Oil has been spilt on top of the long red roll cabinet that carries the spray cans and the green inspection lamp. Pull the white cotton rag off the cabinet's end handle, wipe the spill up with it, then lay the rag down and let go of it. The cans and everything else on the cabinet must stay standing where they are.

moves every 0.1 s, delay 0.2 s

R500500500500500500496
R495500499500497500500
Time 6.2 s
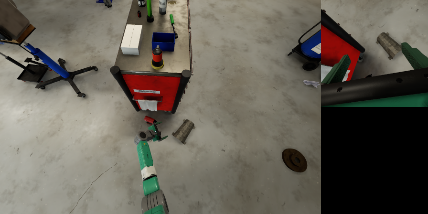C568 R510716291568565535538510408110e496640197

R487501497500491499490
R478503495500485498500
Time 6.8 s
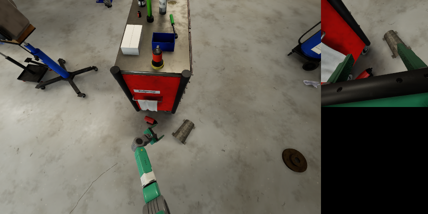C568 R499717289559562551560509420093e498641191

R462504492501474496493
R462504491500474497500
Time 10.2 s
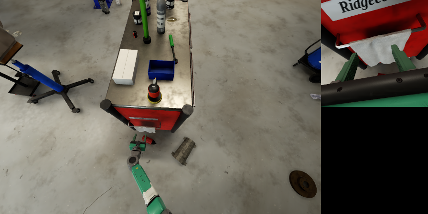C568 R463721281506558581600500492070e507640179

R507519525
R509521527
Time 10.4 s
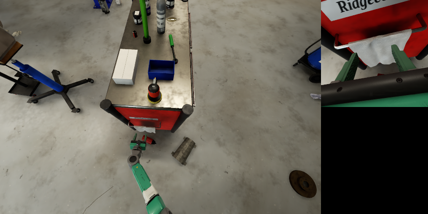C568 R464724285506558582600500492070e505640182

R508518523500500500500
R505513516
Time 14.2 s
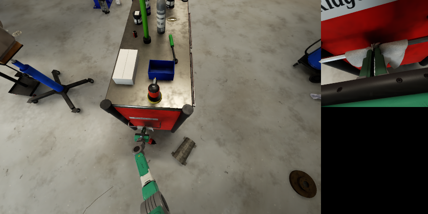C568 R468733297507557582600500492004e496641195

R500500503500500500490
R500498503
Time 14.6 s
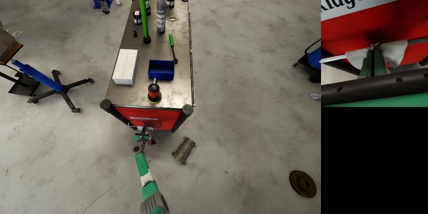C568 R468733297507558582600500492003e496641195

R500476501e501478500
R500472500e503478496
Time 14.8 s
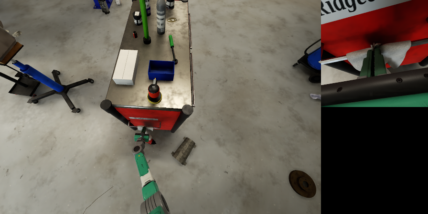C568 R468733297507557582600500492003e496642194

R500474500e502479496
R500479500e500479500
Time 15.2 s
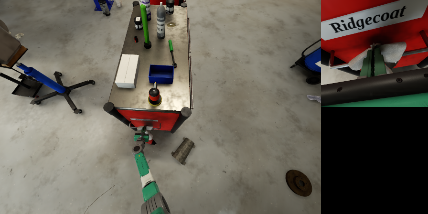C568 R468731297507557582600500492003e497642193

R500481500e499479502
R500488500e497481505
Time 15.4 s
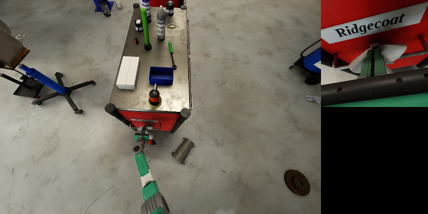C568 R468732297507557582600500492003e497641194

hold
hold
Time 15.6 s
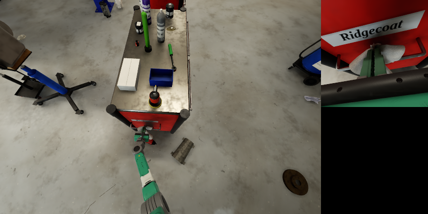C568 R468733297507557582600500492003e497642194

hold
hold
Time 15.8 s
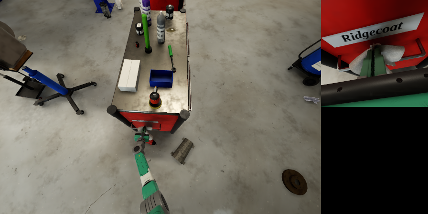C568 R468734297507557582600500492003e496641195

hold
hold
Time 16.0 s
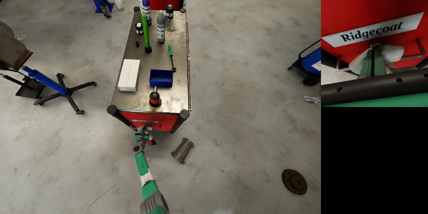C568 R468734297507557582600500492003e496641195

hold
hold
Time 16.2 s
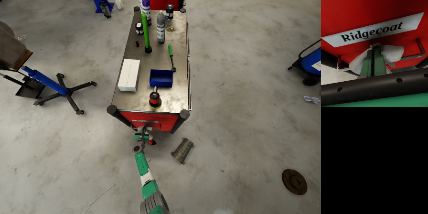C568 R468733297507557582600500492003e496641195

R500496496502496501500
R501491491505492501500
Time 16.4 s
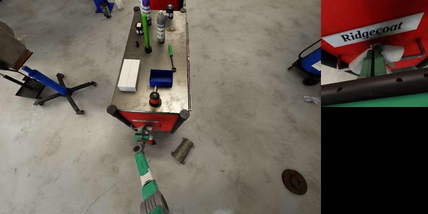C568 R468733297507557582600500492003e496641195

R504486484507488500500
R504481482509485501500
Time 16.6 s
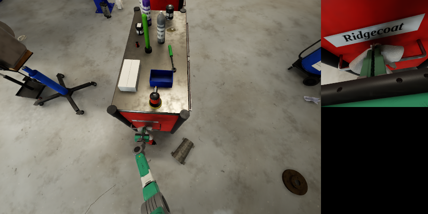C568 R467732296503556583600501496003e497641194

R507475482509483501500
R510468482509482502500
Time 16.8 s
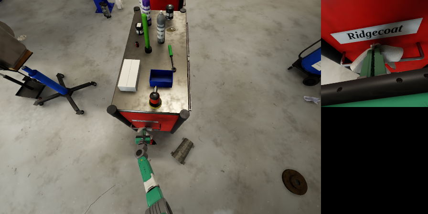C568 R468729293495551586600500505003e501641188

R515460485508483502500
R520453488506484502500
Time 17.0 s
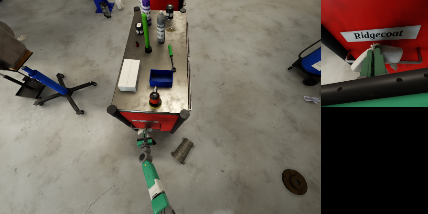C568 R470724289484546587598501518003e508640182

R523449494504487501500
R524447497502490501500
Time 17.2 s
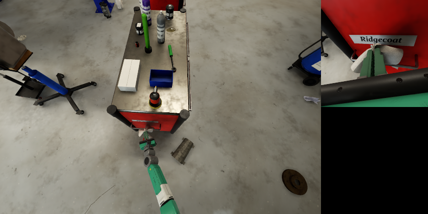C568 R475712285471541586595501532003e523635173

R524447498501493501500
R525448499500495500500
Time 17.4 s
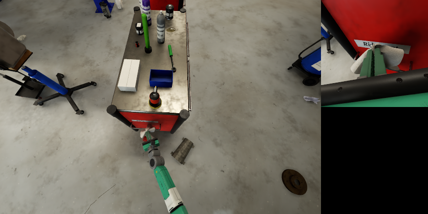C568 R480701284464540584592501539003e531631168

R525448500e505487473
R524449501500498500500e504489478
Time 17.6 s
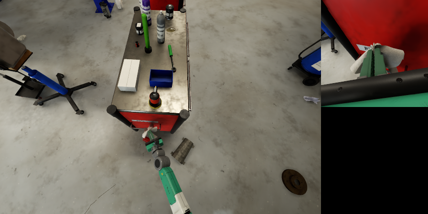C568 R485690284461540583591501542003e533628162

R526450501499498499500e502490481
R526450501498499499500e502492484
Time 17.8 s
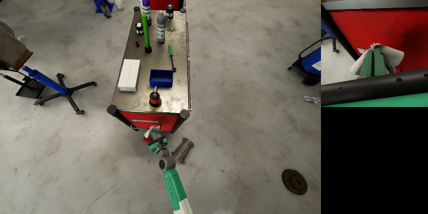C568 R489683284461541582590501543003e533627159

R526450501
R527450502499500499500
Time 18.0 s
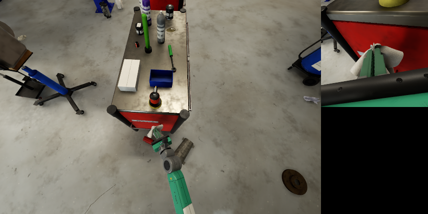C568 R495672284460542581590500544003e534625155

R526450503498500499500
R526450504498501499500
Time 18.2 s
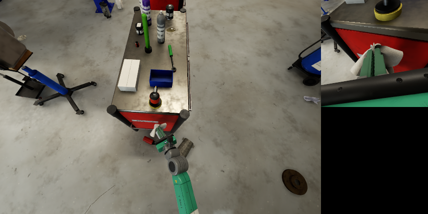C568 R502658284460544581590500544003e535623151

R526451505498501499500
R526451506
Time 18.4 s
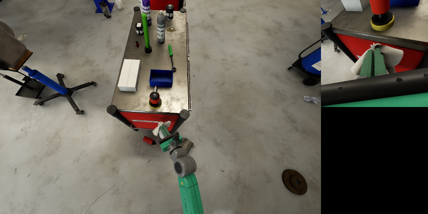C568 R506650284461545580590500544003e535622151

R525451508499500500500e512502517
R524451509498500499500e514503523
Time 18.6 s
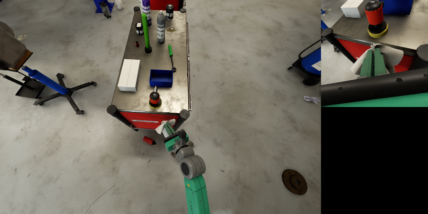C568 R513637286462547580590500543003e537623153

R525451512e517503530
R524453515499500499500e521500535
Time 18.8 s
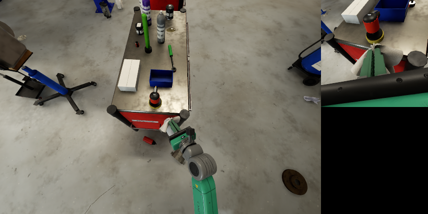C568 R519626287462549579590501543003e540623158

R524453518e529493538
R523454521500499500500e536484538
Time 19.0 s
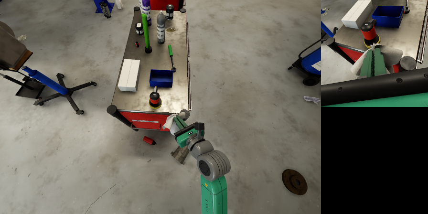C568 R523619289462549578590501543003e542623161

R521456524500498500500e540476537
R518460526501498500500e537472535
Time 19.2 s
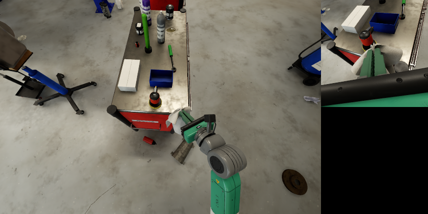C568 R529606294462550577590501544003e553620174

R513469522501498500500e528476527
R509480516501498500500
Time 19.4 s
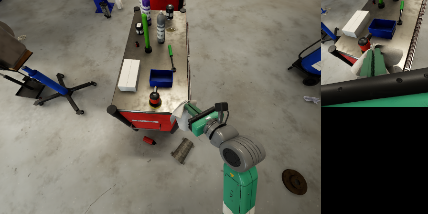C568 R532600298461551577589501545003e558617178

R505490509
hold
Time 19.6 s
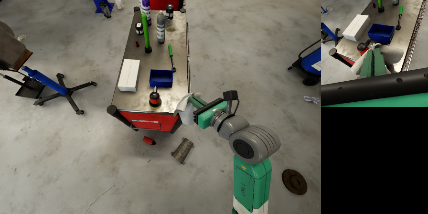C568 R535593303459551576588501547003e566609186

R500500500
hold
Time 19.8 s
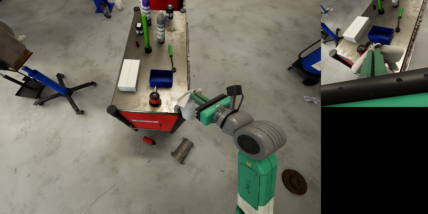C568 R535592304459550576588501547003e567609186

hold
hold
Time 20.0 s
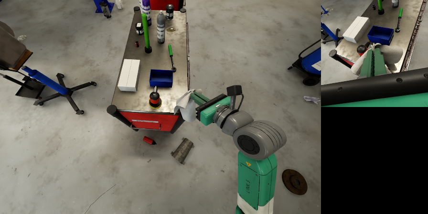C568 R535592304459550576588501547003e567609186

B502500500
B507499500
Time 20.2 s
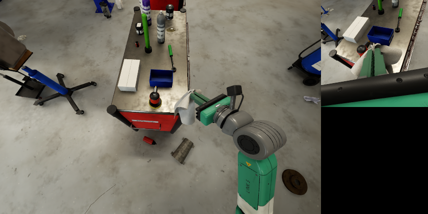C568 R535592304459550576588501547003e567609186

B514499500
B521501500
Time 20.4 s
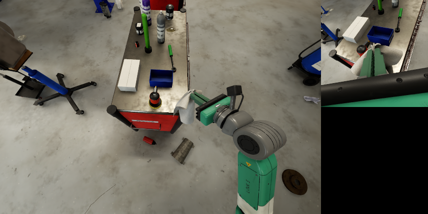C568 R535592304459550576588501547003e567609186

B527501500
B532499500
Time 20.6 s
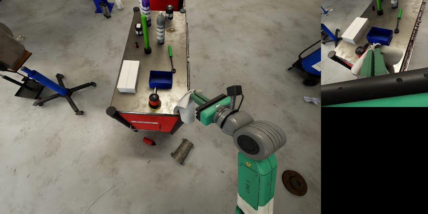C568 R535592304459550576588501547003e567609185

B538499500
B543500500
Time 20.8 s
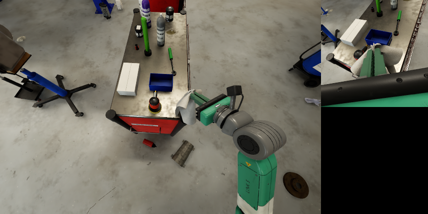C568 R535592304459550576588501547003e567609186

B548500500
B553500500
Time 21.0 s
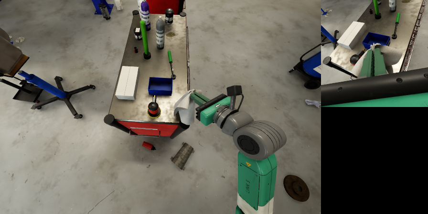C568 R535592304459550576588501547003e566609184

B557500500
B561500500
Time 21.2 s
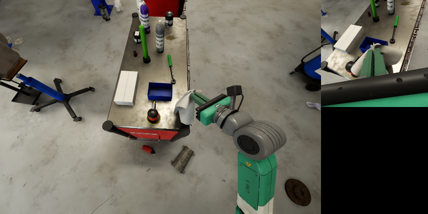C568 R535592304459550576588501547003e566609183

B564500500
B567500500
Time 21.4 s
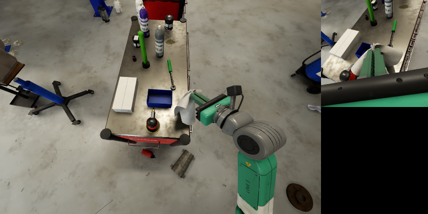C568 R535592304459550576588501547003e567609186

B569500500
B570500500
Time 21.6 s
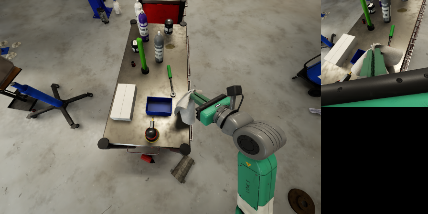C568 R535592304459550576588501547003e567609186

B572499500
B571499500
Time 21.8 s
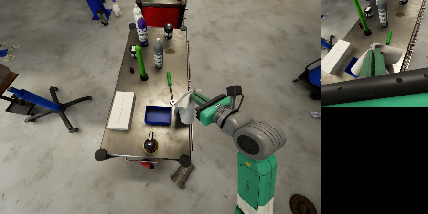C568 R535592304459550576588501547003e567609186

B571500500
B571500500
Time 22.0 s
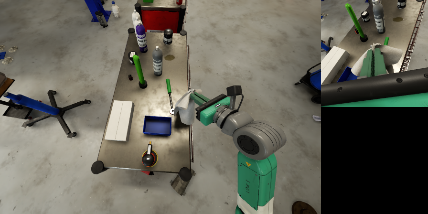C568 R535592304459550576588501547003e566609182

B569500500
B567500499
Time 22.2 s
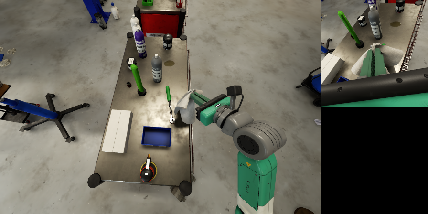C568 R535592304459550576588501547003e567609186

B565500500
B562500500
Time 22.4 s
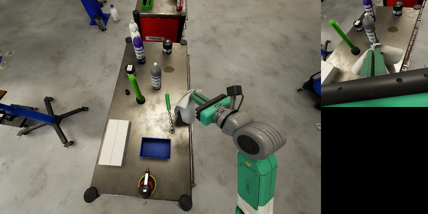C568 R535592304459550576588501547003e567609186

B558500500
B553500500
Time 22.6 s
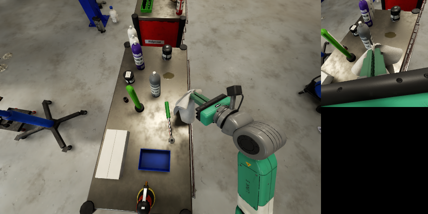C568 R535592304459550576588501547003e567609186

B548500500
B544500500
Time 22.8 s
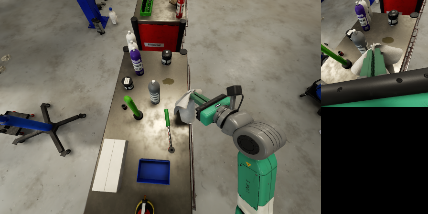C568 R535592304459550576588501547003e566609183

B539500500
B533500500
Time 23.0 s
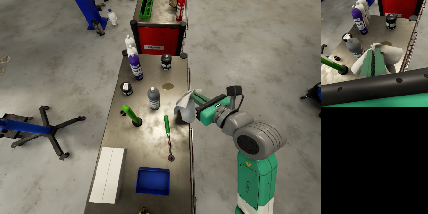C568 R535592304459550576588501547003e566609184

B527500500
B521500500
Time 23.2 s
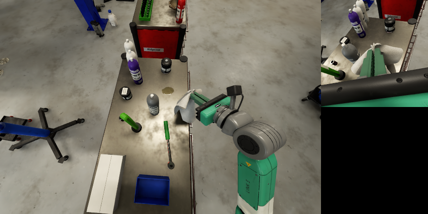C568 R535592304459550576588501547003e567609186

B515500500
B509500500
